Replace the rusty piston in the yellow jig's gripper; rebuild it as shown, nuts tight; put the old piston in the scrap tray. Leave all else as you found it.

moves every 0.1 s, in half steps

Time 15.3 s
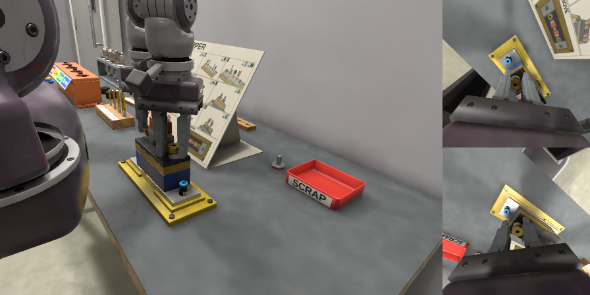C525 R482552360500600501400500510024e470432331 L467552386501600499600499492023e437432380

R504498499500448500500 L492498499502446500500
R506498501500416500500 L489498498502416502500
R509498503500392498500 L489498496500394500500
R509498505500384498500 L488498492500384500500
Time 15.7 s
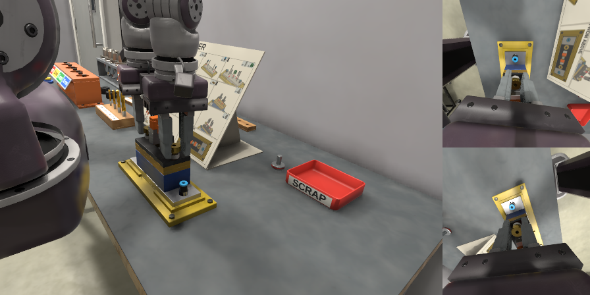C525 R483552360499600501416499446024e471433331 L465552385501600500583499556022e436432380

R507498507500382498500 L490498491500382500500
R506498509500382498500 L492498489500382500500
R503498508500390498500 L494498489500390500500
R503498506500432498500 L497498492500432500500
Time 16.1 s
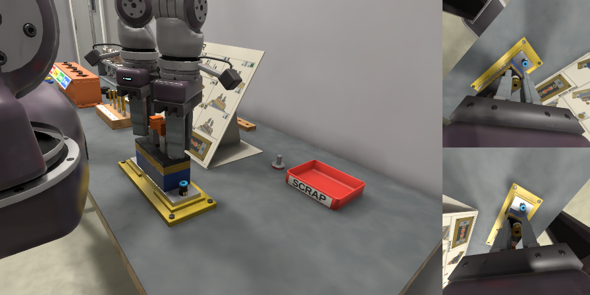C525 R485552362499600500482500402024e472433332 L464552383500600501516500599022e435432379

R500498500500480498510 L500498498500480500510
R499498496500522500506 L500498502500522500508
R499498494500554500500 L501498504500552500500
R497500492500584500500 L501498506500584500500
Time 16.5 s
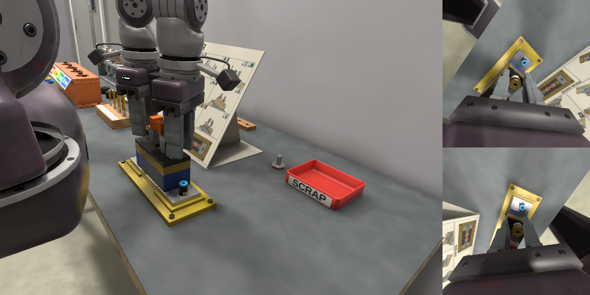C525 R485552362499600500460500409030e472433332 L464551384500600500538500592030e435432379

R492500489500606500500 L503498508498606500500
R490498490500616500500 L505500507498616500500
R489498494502618500500 L509500507500618498500
R487500496502618500500 L511498504500618498500
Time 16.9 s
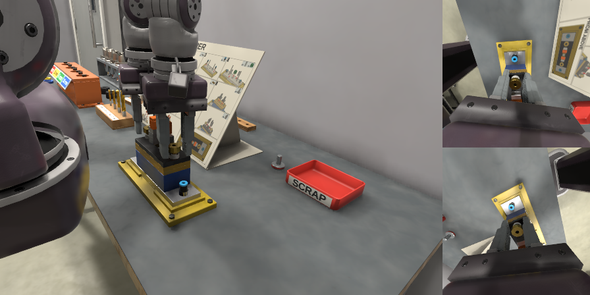C525 R483552360500600501404500472030e471433330 L466552385500600500595500530030e436432380

R487498498500610500500 L510498500500610500500
R494498499500568500500 L504498499500570500500
R498498498500520502470 L500498500500520498470
R500500498500478502500 L496498499500476498500
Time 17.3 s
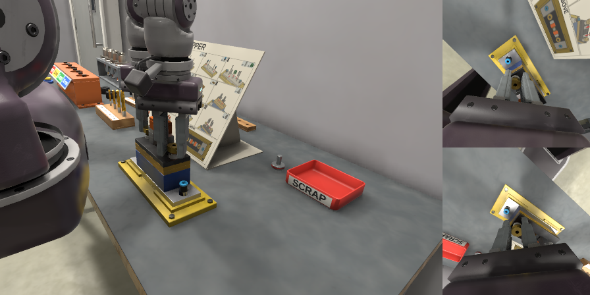C525 R482552360500600501400500510024e470432330 L467551386501600500600499492022e437432380

R504500499500446500500 L492500499502446500500
R506500501500416498500e502502500 L489500498502416500500e504496499
R509500503500394498500 L489500496500392500500
R509500505498384498500 L488500492500384500500
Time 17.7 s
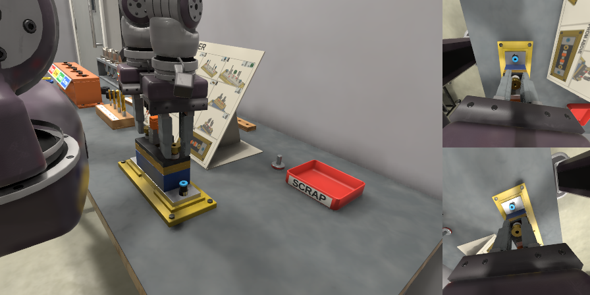C525 R483552360499600501416500446024e471433330 L465551385501600501583499556022e437431380

R507500507498382498500 L490498491500382500500
R506500509500382498500 L492498489500382500500
R504500510500390498500 L494498489500390500500
R503500506500432498500 L497500492500432500500
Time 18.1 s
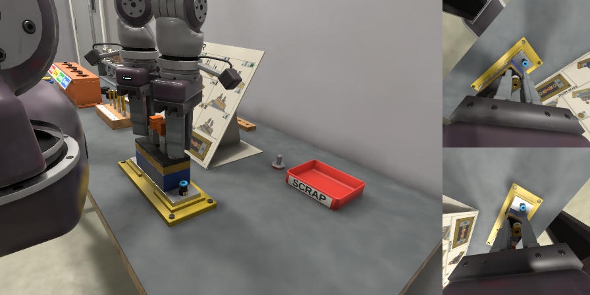C525 R485551362499600500482500402024e472434331 L464551383500600501516499599022e436431379

R500500500500480500510 L500500498500480500510
R499500496500522500506 L500500502500522500508
R499500494500552500500 L501498504500552500500
R495498493500582500500 L501498506500584500500
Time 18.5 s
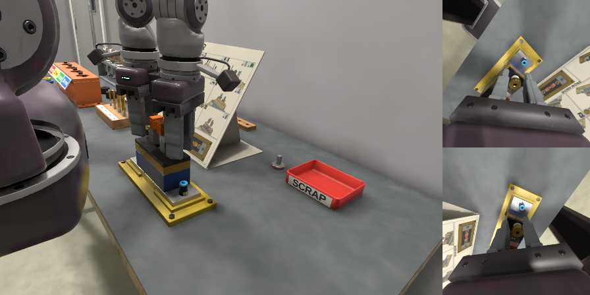C525 R485552362498600500467500406030e472434331 L464551384500600501531500595032e436431379

R492498491500606500500 L503498508498606498500
R490498491500616500500 L507498507498616500500
R489498494500618500500 L509500507500618500500
R489498496502618500500 L509500503500618500500
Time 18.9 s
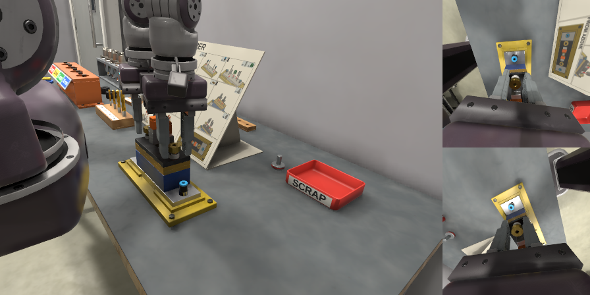C525 R483552360499600501408500462030e471433330 L466551385500600500592500540030e437432380

R489498498502608500500 L508498501500608498500
R491498497500568500500 L506498499500568498500
R496500499500520500470 L500500500500520500470
R502500500500478500500 L496500501502478500500
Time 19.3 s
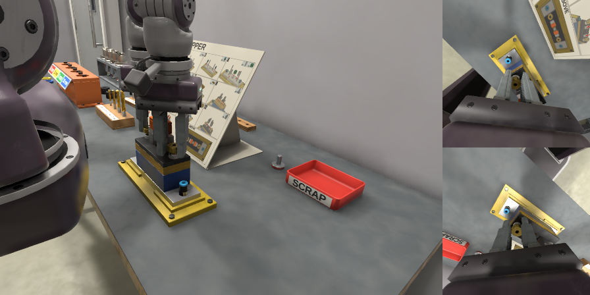C525 R482552360500600501400500510024e470432330 L467551385500600500600500492022e437432380

R504500499498448500500 L494498499502446500500
R508500501498416500500 L489498498500416500500
R509500503500392500500 L489500496500394500500
R509500505500382500500 L489498494500384500500
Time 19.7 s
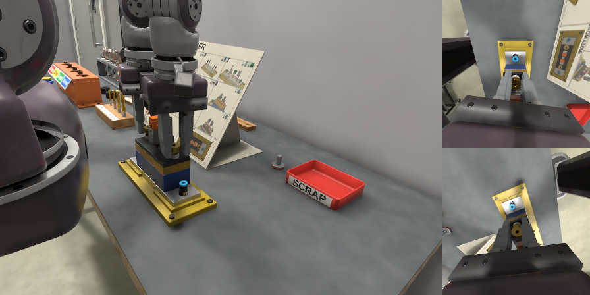C525 R483551360499600501416500445024e471433330 L465551385501600500583499556022e436432380

R509500507498384498500 L490498491500384500500
R507500507500382498500 L492498489500382502500
R505500507500390498500 L494498489500390502500
R503500504500432498500 L497500492500432500500
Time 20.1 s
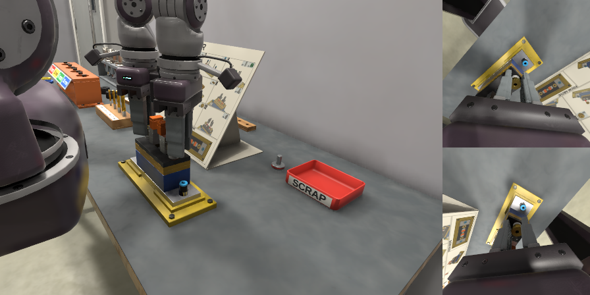C525 R484551362499600500476500403024e472433331 L464551383500600500522500598022e435431379

R500500500500476498500 L497500496500476500500
hold
hold
R499500496500526500510 L498500502500526500510
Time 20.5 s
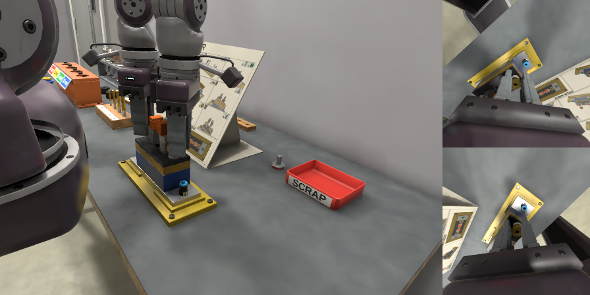C525 R485551362499600500487500401024e472433332 L464551383500600500511500599022e435431379

R499500494500556500506 L499500504500556500508
R496500490500586500500 L503498508500584500500
R494498491500606500500 L506498509500606500500
R490498491500614500500 L505498507500616500500
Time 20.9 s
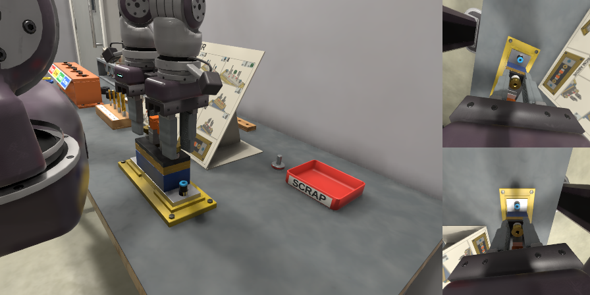C525 R484551361499600501426500433030e472433331 L465551385500600500573500568030e436431380

R489498494500618500500 L509498505500618500500
R489498496502618500500 L511498502500616500500
R489498498502610500500 L511500502500610498500
R491500497500568500500 L506500501500570498500
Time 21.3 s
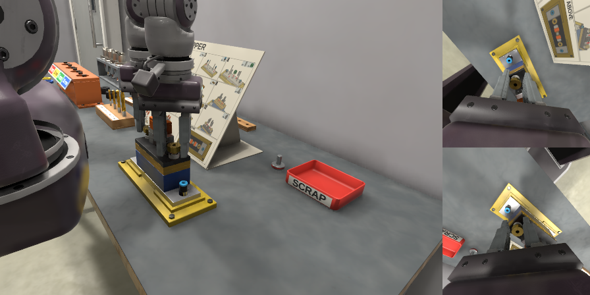C525 R482551360500600501400500503030e470432330 L467551385500600500600500499030e437432380

R496500499500520500470 L500498500500520500470
R500498500500478500500 L496498499500476500500
R504498499500446500500 L494498499500446500500
R508498501500416500500 L491498497500416500500
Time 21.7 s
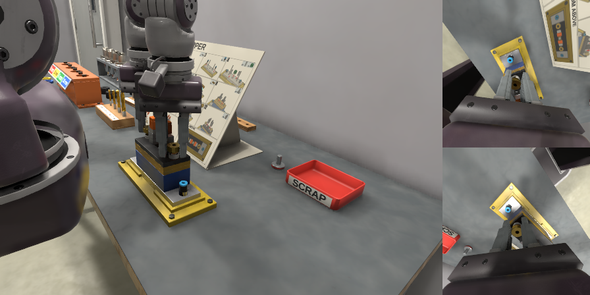C525 R482552360500600501401500485024e470433330 L466551386500600500599500517022e437432380

R509498503498394500500 L489498496502394500500
R509498505498384500500 L488498492502384500500
R507498507500382500500 L490498491500382500500
R506498509500384498500 L494498489500382500500
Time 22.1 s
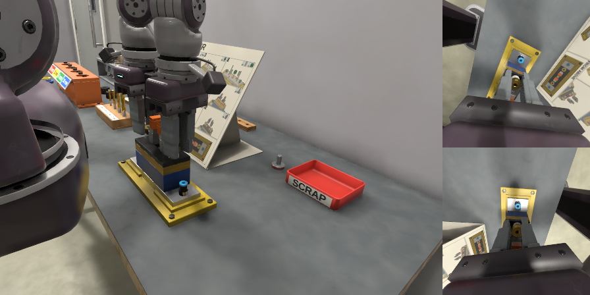C525 R484552361499600500439499421024e472433331 L464551384500600500560500580022e435431379

R503498508500390498500 L496498489500390500500
R503498506500430498500 L499498492500432500500
R500498500500480500510 L499498496500480500510
R499498496500522500506 L500498502500522500508
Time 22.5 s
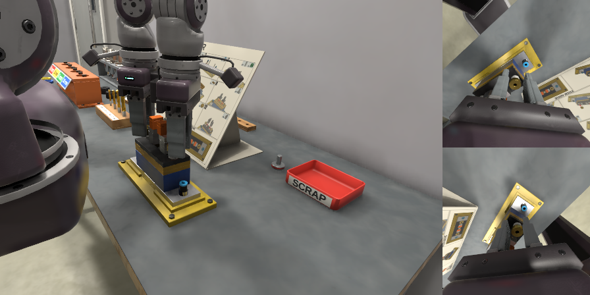C525 R485551362499600500483500401032e472434332 L464551383500600500515500599032e435431378

R499498494500554500500 L501498504500552500500
R497500492500584500500 L503500506500584500500
R492500491500606500500 L503500508500606500500
R490498491500616500500 L505498507500614500500
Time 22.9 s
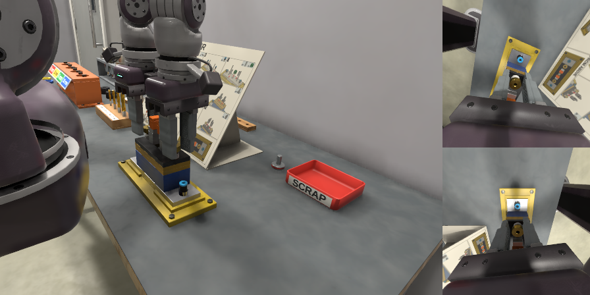C525 R484552361499600500434500425030e472433331 L464551384500600500565500576030e436432379

R488498492500618500500 L507498507500618500500
R487498494502618500500 L509498505500618500500
R489498498502608500500 L510500500498610500500
R492500499500568500500 L506500499500568498500
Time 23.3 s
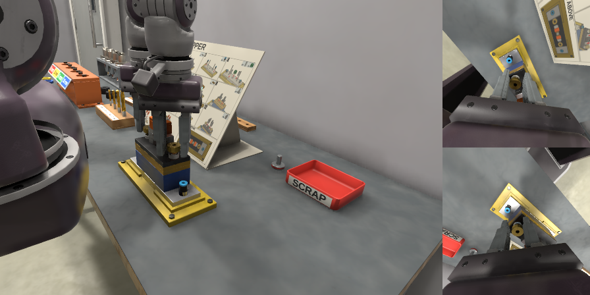C525 R482551360500600501400500509030e470432330 L467551385500600500600500493030e437432380

R496500499500520500470 L500498500500520498470
R500498498500478500500 L496498499500478500500
R506498499500446500500 L494498499500446500500
R508498499498416500500 L489498498500416500500
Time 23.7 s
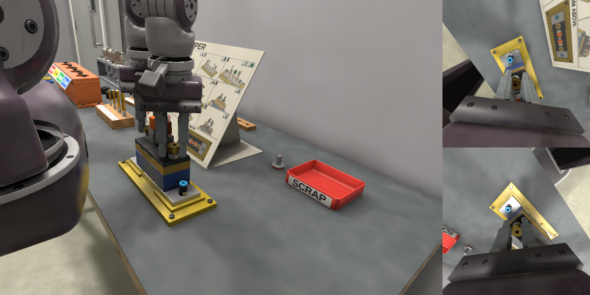C525 R482552360500600501401500485024e470433330 L466551386501600500599499517022e436432380

R510498500498394500500 L489498496502394500500
R511498504500384500500 L489498494502384500500
R509498505500382498500 L490498491500382500500
R507498507500382498500 L492498489500382500500
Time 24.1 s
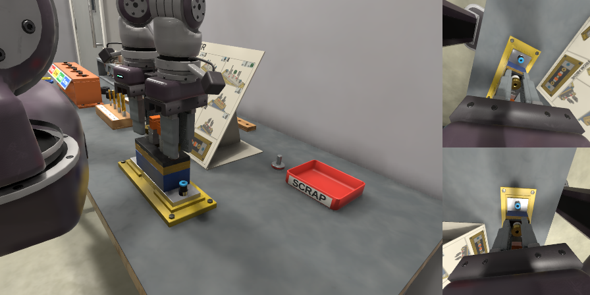C525 R484551361498600501438500421024e472433331 L464551384501600500560499580022e435432379

R505498507500388498500 L494498489500390500500
R503498506500430498500 L497498492500432500500
R502498500500480498510 L500498498500480500510
R501498496500522498506 L500498502500522500508
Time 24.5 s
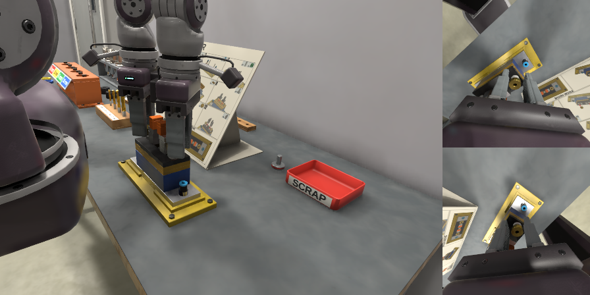C525 R485551362499600500483500401032e472434331 L464551383500600500514500599032e435431379

R499498494500552498500 L501498504500554500500
R495498493500582500500 L501498506500584500500
R492498491500606500500 L503498508500606500500
R492500491500616500500 L507500507500614500500
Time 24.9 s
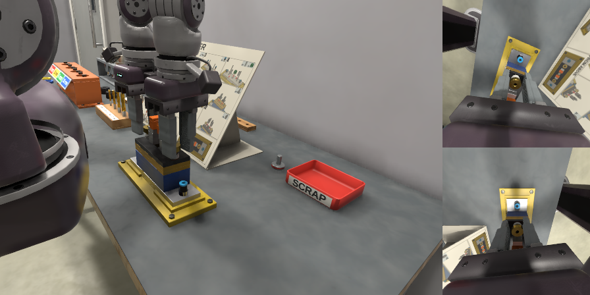C525 R484551361499600500426500433030e471433330 L465551385500600500573500568030e435432379

R491500493502618500500 L509500507500618500500
R489498496502618500500 L509498505500618500500
R487498496500610502500 L508498501500610500500
R491498497500568502500 L506498499500568500500
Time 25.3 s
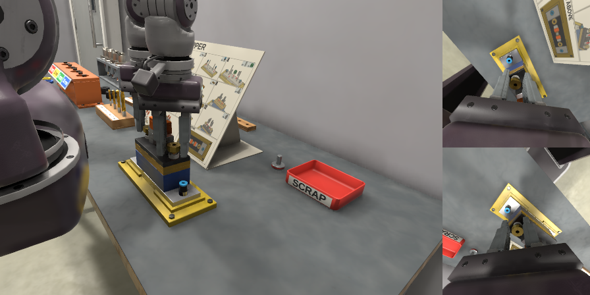C525 R482551360500600501400500509030e470433330 L467551386500600500600500493030e436432380

R496500499500518500470 L500498498500518500470
R500500500500478500500 L496498499500478498500
R504500499500448500500 L492500499500448500500
R508500501500416500500 L489500498500416500500
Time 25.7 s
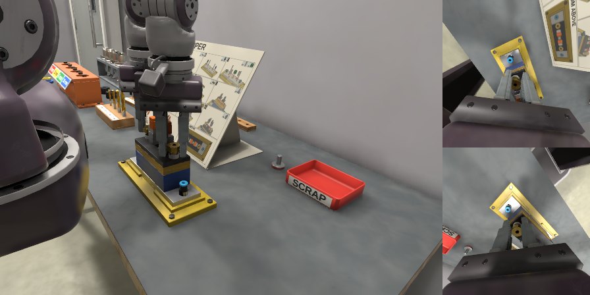C525 R482551360499600501401500485024e470433330 L466551385500600500599500517022e436432380

R509500503498392500500 L489498496502392500500
R509500505500384498500 L489498494502384500500
R507500507500382498500 L490498491500384500500
R505500507500382498500 L492498489500382500500
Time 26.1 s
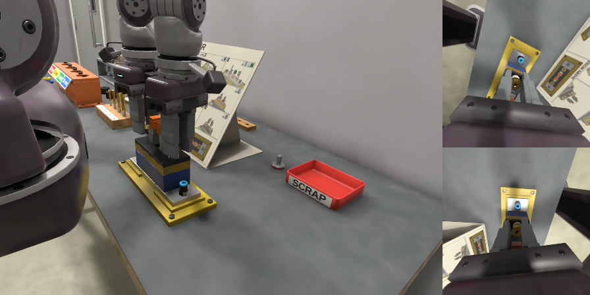C525 R484551361498600500439499421024e472433330 L464551384500600500560500580022e435432379

R505500507500392498500 L496498489500390500500
R503500506500432498500 L499500492500432500500
R500500502500476498500 L500500498500476500500
hold
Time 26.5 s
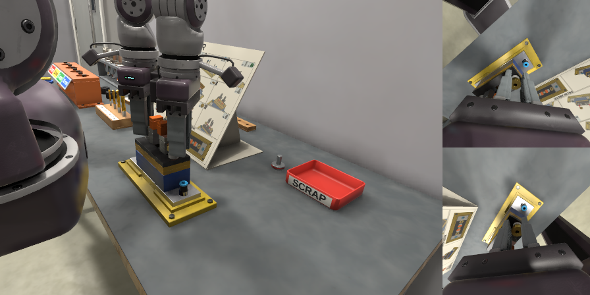C525 R485551362499600500487500401024e472434331 L464551383500600500511500599022e435432378

hold
R499500496500526500510 L500500502500526500510
R499500494500556500506 L501500506500556500508
R497498492502584500500 L503498508500586500500
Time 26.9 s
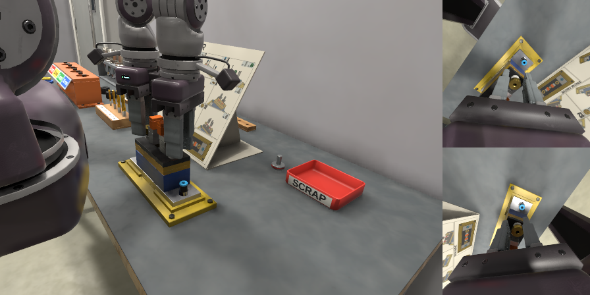C525 R485551362499600500460500409030e472434331 L464551384500600500538500592030e435432379

R492498491502606500500 L503498508500606500500
R490498490500616500500 L505498507500616500500
R488498492500616500500 L507498505500618498500
R489500496500618500500 L511500502500618498500
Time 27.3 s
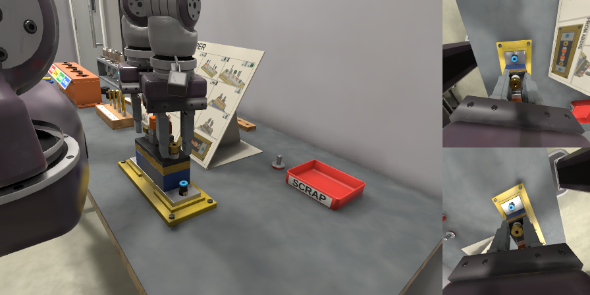C525 R483551360500600501404500472030e471433330 L466551385501600500595499530030e435432380

R489500498500610502500 L511500502500610500500
R492500499500570502500 L506498501500568500500
R496498499500520500470 L500498500500520500470
R500498498500476500500 L496498499500478500500
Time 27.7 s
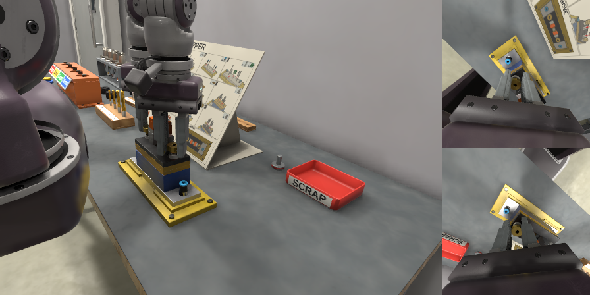C525 R482551360500600501400500510024e470433330 L467551386500600500600500492022e436432380

R504498499500446500500 L491500497500446500500
R508498499500416500500 L489498496502414500500
R509498503500394498500 L489498494502392500500
R509498505500384498500 L488498492500384500500
